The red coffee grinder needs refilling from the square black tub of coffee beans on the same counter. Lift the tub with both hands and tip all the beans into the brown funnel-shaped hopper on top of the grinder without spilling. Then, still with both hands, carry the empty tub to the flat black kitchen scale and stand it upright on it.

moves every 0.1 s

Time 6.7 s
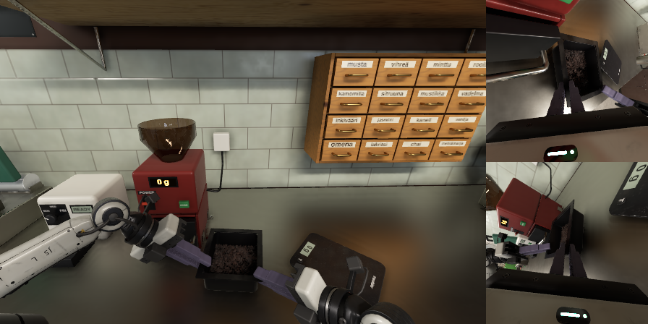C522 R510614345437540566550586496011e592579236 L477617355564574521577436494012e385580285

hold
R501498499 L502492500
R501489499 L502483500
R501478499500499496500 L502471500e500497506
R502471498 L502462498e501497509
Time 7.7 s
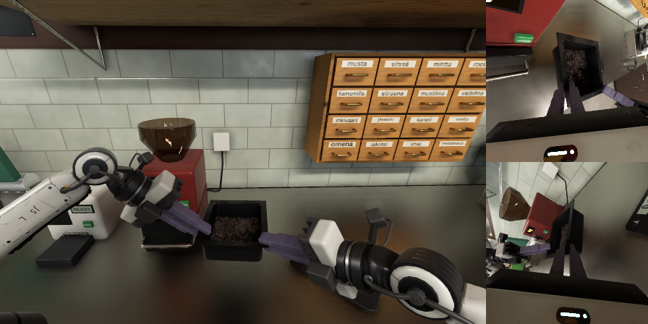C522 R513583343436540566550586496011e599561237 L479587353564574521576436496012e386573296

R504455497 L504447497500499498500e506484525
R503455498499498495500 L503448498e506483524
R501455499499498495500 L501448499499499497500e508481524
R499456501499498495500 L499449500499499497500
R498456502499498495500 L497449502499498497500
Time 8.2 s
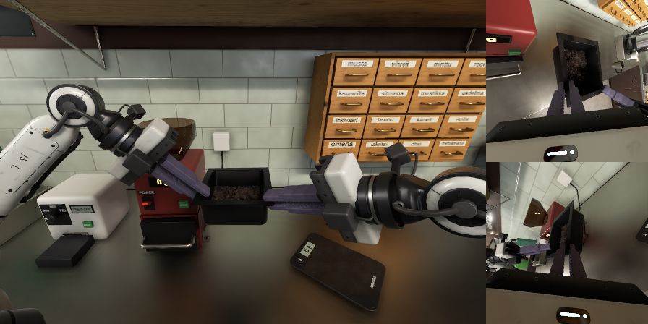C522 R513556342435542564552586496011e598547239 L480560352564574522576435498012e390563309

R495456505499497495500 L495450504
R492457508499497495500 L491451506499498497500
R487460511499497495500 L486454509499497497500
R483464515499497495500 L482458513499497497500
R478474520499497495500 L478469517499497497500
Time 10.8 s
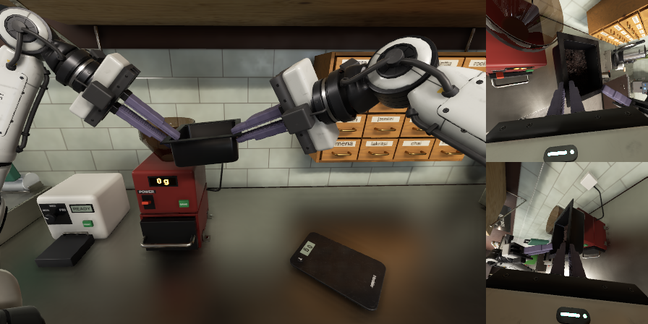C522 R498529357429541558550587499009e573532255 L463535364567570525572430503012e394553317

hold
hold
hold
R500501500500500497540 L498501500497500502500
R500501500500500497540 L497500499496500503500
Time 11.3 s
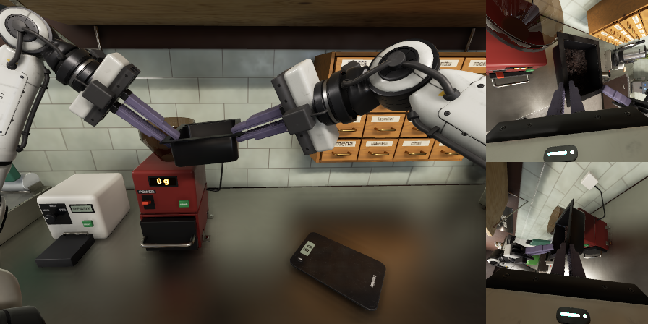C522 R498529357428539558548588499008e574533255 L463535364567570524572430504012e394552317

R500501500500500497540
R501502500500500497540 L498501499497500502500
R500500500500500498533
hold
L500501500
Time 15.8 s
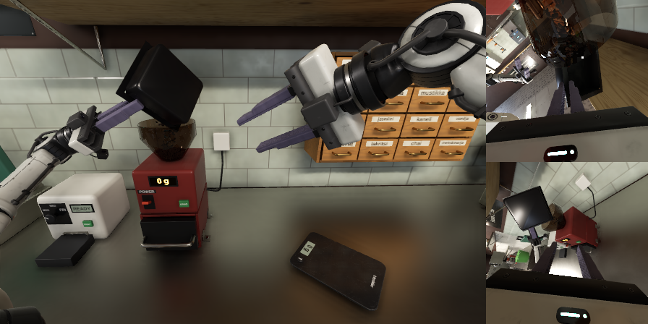C522 R504528351433547558557582499052e579529251 L438517385588453507471459586012e391566309

L497507503494499495500
L497508504493500495500e501513495
L497508504493500494500e501513495
L498509503493500494500
L498509503493500493500
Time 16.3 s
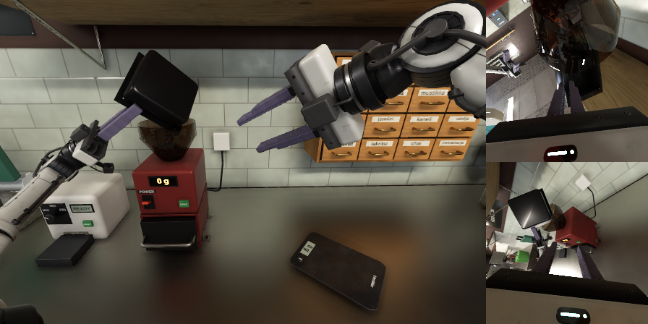C522 R504528351433548558557582499052e579529251 L435520387580441515465475590012e391574305

L498510503492500493500
L498510503492501493500
L499510503493501493500
L500509502494500495500
L501507501495500497500
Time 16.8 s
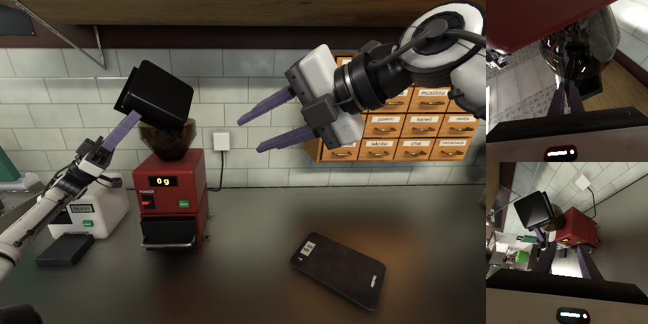C522 R504528351433548558557582498052e579529251 L433524389568431523461493592012e392582300

L501505500497501498500
hold
L503502499
hold
hold
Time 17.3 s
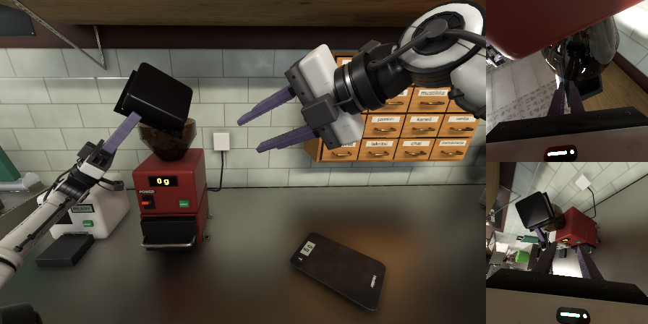C522 R504528351433548558557582499052e579529251 L433525389566429524461496592012e392584298

hold
hold
hold
hold
hold
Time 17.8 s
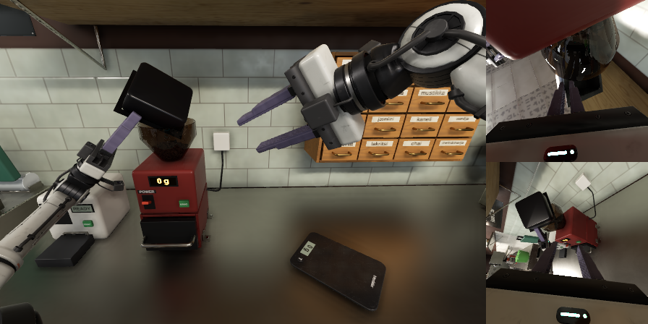C522 R504528351433548558557582499052e579529251 L433525389566429524461496592012e392584298

L504499498501501505500
L505497498503501508500
L506495497506501510500
L507494496508501512500
L508492495509502514500
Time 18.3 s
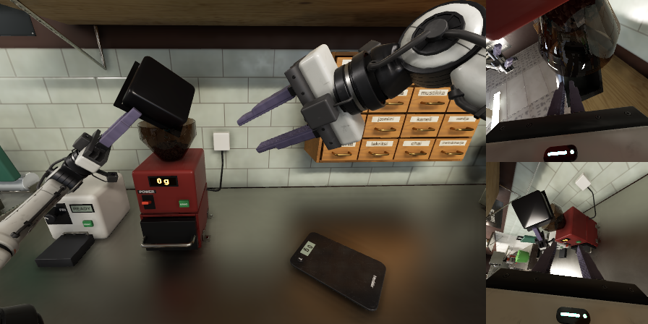C522 R504528351433547558557582499052e579529251 L434522388576437518463482591012e391579301

L509491495510502515500
R500500501 L511491494511501516500
L511492493511501516500
L511493493510501516500
R501499501 L511494493510501515500
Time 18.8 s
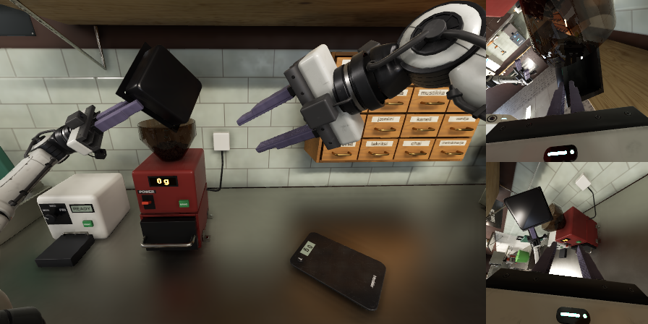C522 R504528351433547558557582499052e579529251 L438516385591459507472455585012e390567308

L512495493510502515500
L512495492511502516500
R500500501499500499500 L512496492511501516500
L511497492510501515500
L511498493510501515500
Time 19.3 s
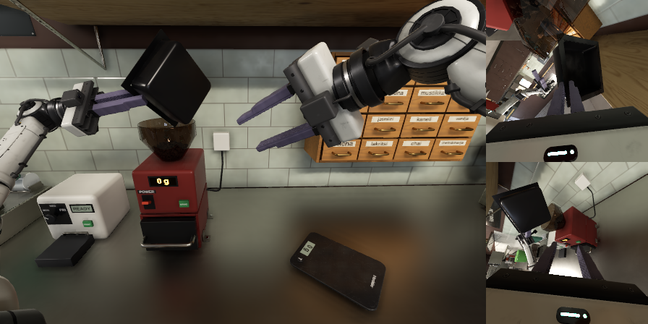C522 R504528351434549557558582498052e578528252 L444513381599484500489433574012e392557314

L511500492510501515500
L513502490511501515500
L515505488511501515500
L516508488511501515500
L515510488511501515500
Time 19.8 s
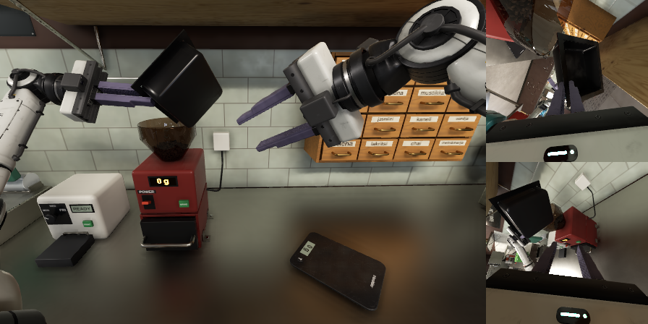C522 R504528351434548557558582498052e578528252 L451514375599511498510419557012e393553317

L514513488510501515500
R500500501 L514515488510501515500
L512517489510500515500e502502502
L510518490510500515500
L508518492510500514500
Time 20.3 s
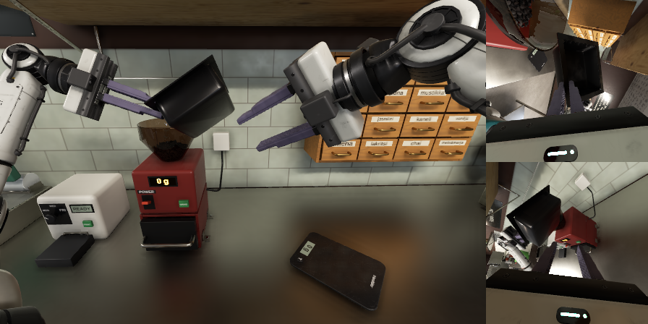C522 R504528351434548557558582498052e578528252 L459521368593536501533414538012e394553317

L506517493510500514500
L505515494510500515500
L505514495511500515500
L504515495511501514500
L504514494510501513500
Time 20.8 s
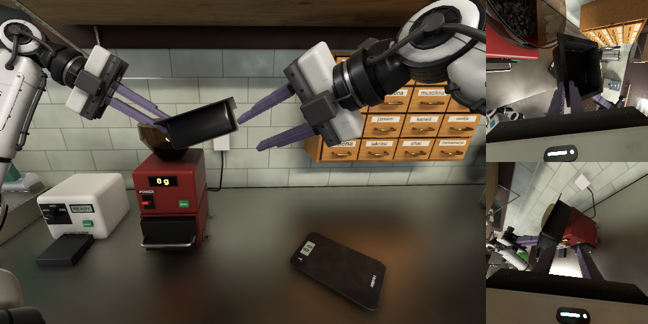C522 R504528351434549557558581498052e578528251 L462528365580558512556419519012e394552317

L503514495509502513500
L502513496508502513500
L502511496506502511500
L502510497505501508500
L501508499503501505500
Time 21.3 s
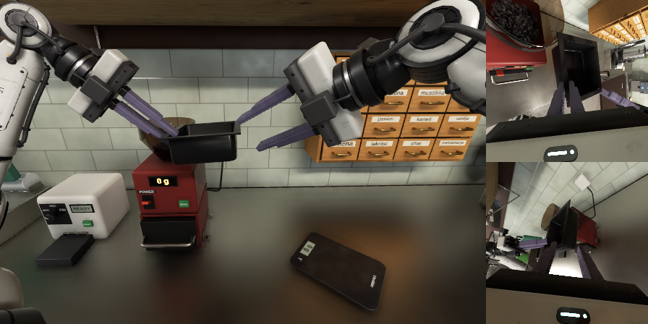C522 R504528351434549557558581498052e578528251 L463534363567571522572431505012e394551318

L501505499501501504500
L501503500
hold
hold
R497504504501502502500
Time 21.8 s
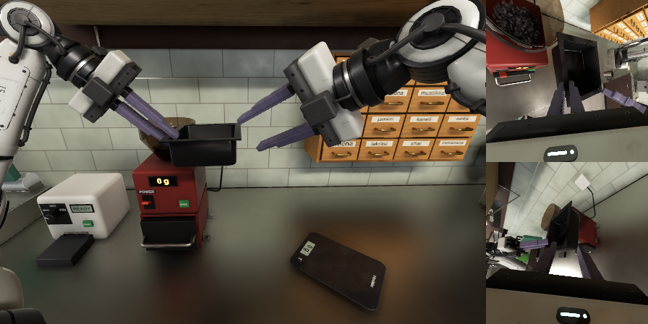C522 R504528351434548558558582498052e578528252 L463535363565573523574433504012e395550318

R493507507503503505500
R490508509503503505500
R489507511503503504500
R489507510
R492506507
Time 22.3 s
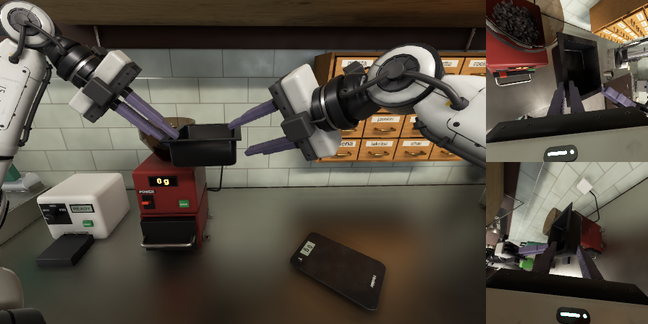C522 R499532356434541562552585499052e578532253 L463535363565573523574433504012e395550318

R496502504
hold
R500500500
hold
R500500500500500500460
R500500501500500500460
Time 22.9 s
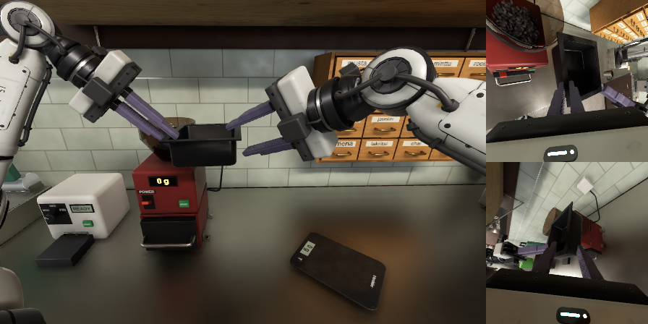C522 R498532357434541563552585499052e577533254 L463535363565573523574433504012e395550318

R500500501500500500460
R500500500500500500460
R500500500500500500473
hold
L500501500
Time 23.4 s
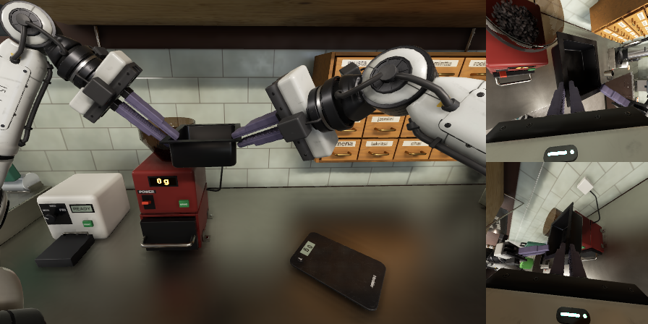C522 R498532357433540563551586499010e577533253 L463535363565573522574433504012e395550318

hold
hold
hold
R502496498499500497500 L502493497498499499500
R506490495498500496500 L506487495
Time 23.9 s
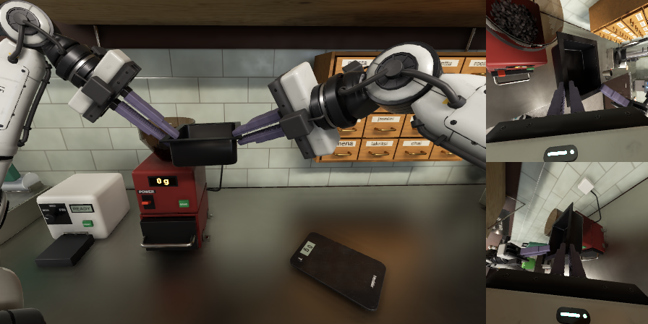C522 R499530356433540562551586498009e577532253 L464534362566572522573432505012e395550318

R514491491499501496500 L515487492500501499500
R522498486500503496500 L522493490501502499500
R527505484500505497500 L528500489501504500500
R529512483500505497500 L530506490500505500500
R529517484500505497500 L531510491500505500500
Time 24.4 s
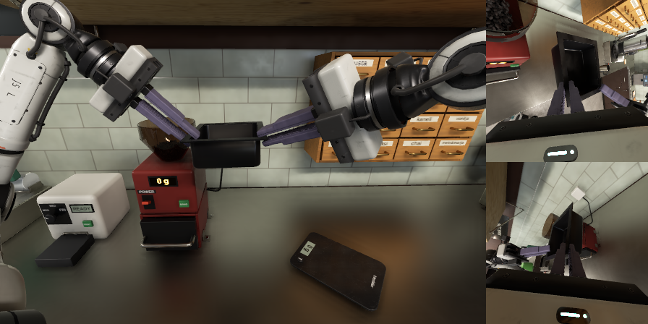C522 R512530348438540567551586495009e589532245 L477534357568572518573431500012e396547320

R530520485500505497500 L531513492501505500500
R529522486499505497500 L531515493501505500500
R529524487499505498500 L531517494501505500500
R529526489499505498500 L532519496501505500500
R531528490499505498500 L533521496501505500500
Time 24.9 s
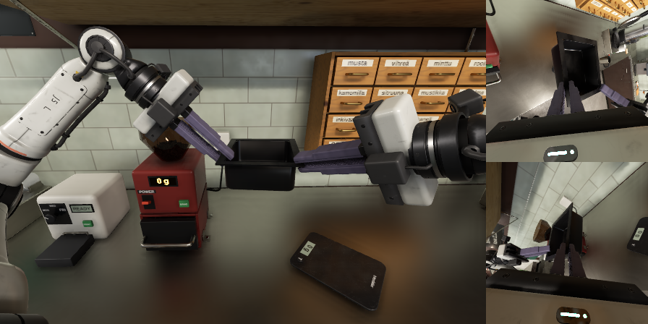C522 R528540342445539574549587491009e602538233 L495544354568572512573432491012e398546322

R532530490499505497500 L534523497501505500500
R532532490499505497500e516511477 L535525497501505500500
R533533491499505498500e515512476 L536526498501505501500
R534535492499505498500e513514477 L537528499501505501500
R535537493499505497500e511515478 L538530500501505500500e508496508
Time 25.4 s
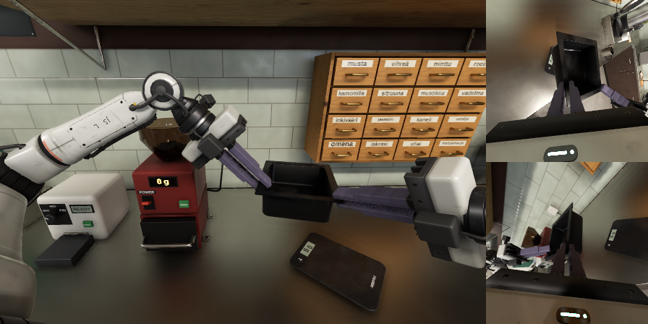C522 R547557338452537580547587488009e612547220 L515560353568573506572433483012e403542327

R534538494499505497500e509516479 L537531500501505500500e518491513
R534537495499505498500 L537530501501505501500e522489515
R534539497499504498500 L537532502501504500500
R532540498499504497500 L535534503501503500500
R530541499498504497500 L533535504501504500500
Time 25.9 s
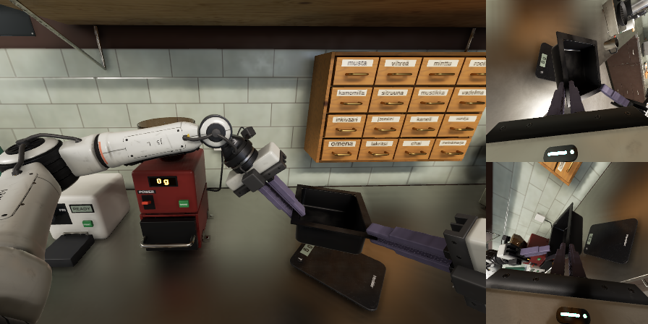C522 R566576336459536584545588485009e615559208 L535578354568573500571434476012e415538335

R529543500498504498500 L531536504501503500500
R528544501499503498500 L529537505501502500500
R524544502 L526538505501502500500
R520543503498502497500 L521537505e525504509
R514539503 L514533504e518504506
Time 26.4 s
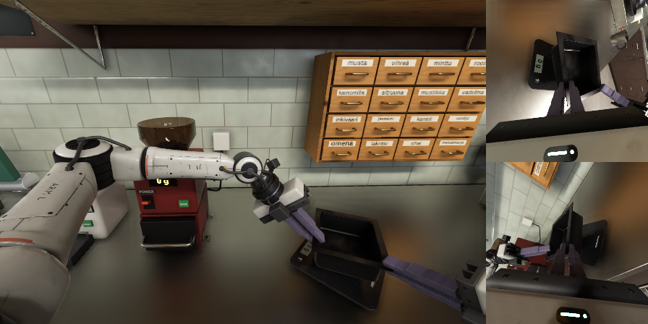C522 R579597337462536585544588483009e613572204 L549600357568573498570434472012e429540341

R510533502 L510527503501500500500e515507505
R506527501 L506521502e509505503
R503521501 L503515501
R501516501 L501511501
R501513500 L500508500
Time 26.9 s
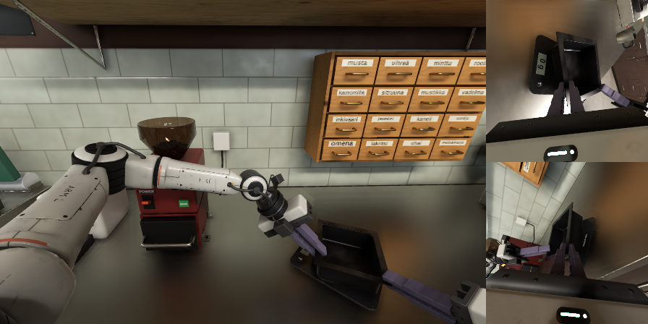C522 R581608337462536585544588483009e610580205 L551610357568573498570434472012e434543343

R501511500 L500505500
R501509500 L500503500
L500501501
R500506500
hold
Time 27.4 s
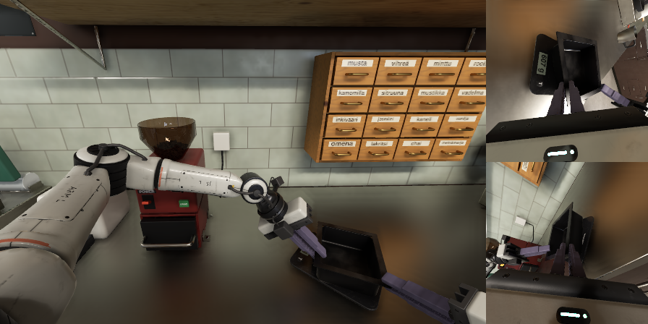C522 R581609337462535586544588483009e609581205 L552611358568573498570435472012e435544343

hold
R500500500500500500500 L500498500
hold
L500499501
L500499501500500500500
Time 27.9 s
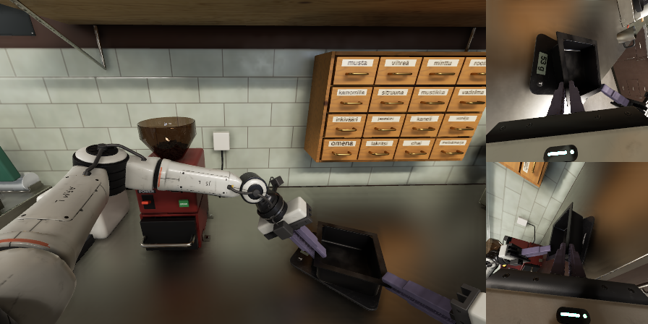C522 R581608337462534586542589484008e609582204 L552611358568573498570434472012e434544343

R500500500500500500500 L499498500
L499498499500499500500
hold
L500499500500500500500
hold
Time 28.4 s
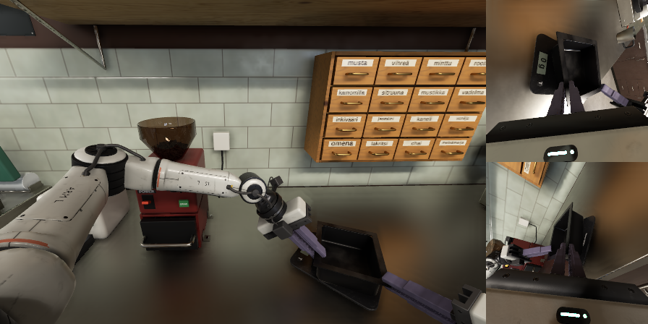C522 R581608337461533586541590485008e609583204 L551611357568573498570434472012e434544343

hold
hold
R501501500499500498540 L501501500500500500540
R501502500499500498540
R500501500499500498540
R499501500499500498540
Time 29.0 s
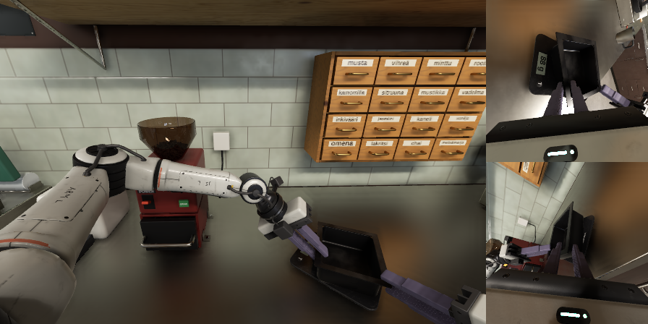C522 R581609337461534586542589484038e609583204 L552611357569573498569434472031e434544343

R501498501500500499525
hold
hold
R500500500
hold
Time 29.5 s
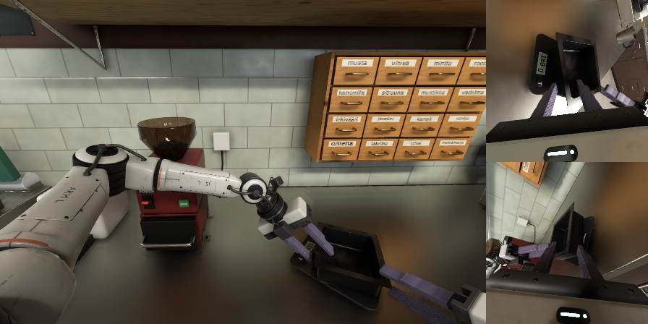C522 R581609337461534586542589484052e609582204 L552611357568573498570434472052e434544343

hold
hold
hold
R503504494496501494500 L494495501500500501500
R506506486495502491500 L488490501
R509498478 L483482501
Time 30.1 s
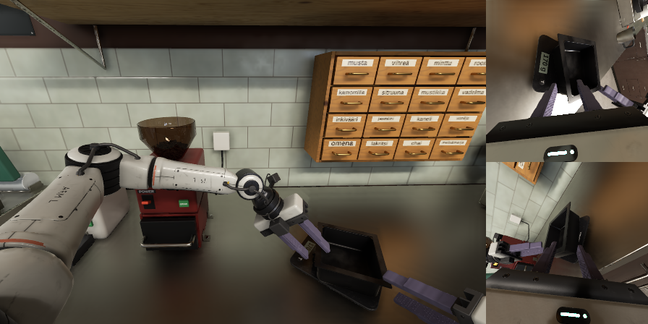C522 R583610333466540585549585479052e612577202 L548608358568574498570435472052e432543342

R510489473 L479475500
R510479474 L479468500
R509473476 L481464501
R507475480 L484467501
R506480483 L486473500
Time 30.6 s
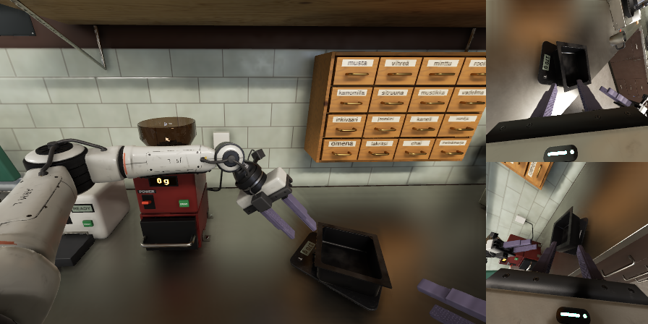C522 R588598320466540585549585479052e616571189 L538591358568573498570434472052e421541338

R505485487 L489480500
R503490490 L492487500
R502496495500500499500 L496494500
hold
hold
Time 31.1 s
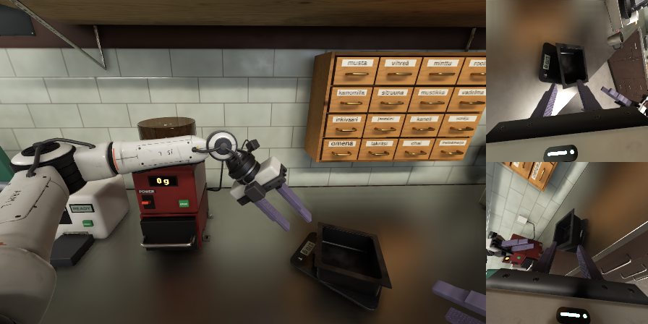C522 R590595317466541585550584479052e617569184 L535586358568573498570434472052e418541336

R500500500
hold
hold
hold
hold
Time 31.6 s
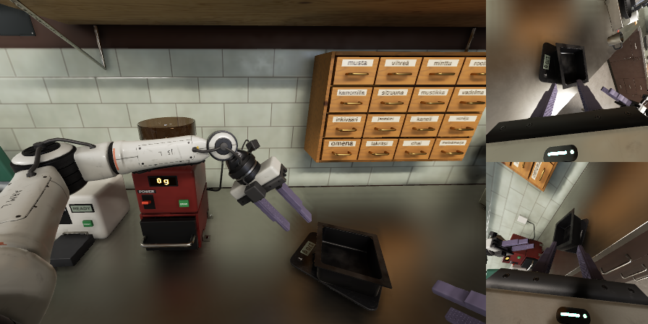C522 R590595317466541585550584479052e617569184 L535586358568574498570435472052e418541336

hold
hold
hold
hold
hold
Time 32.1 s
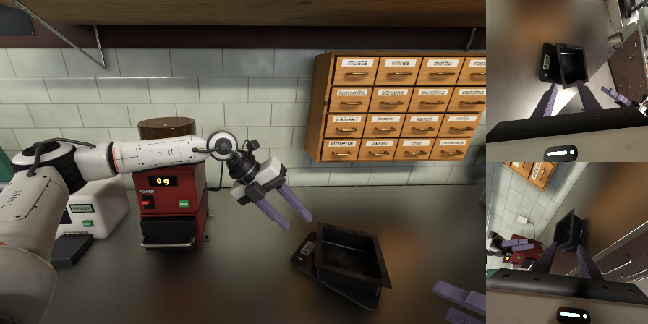C522 R590595317466541585550584479052e617569184 L535586358568574498570435472052e418541336

done
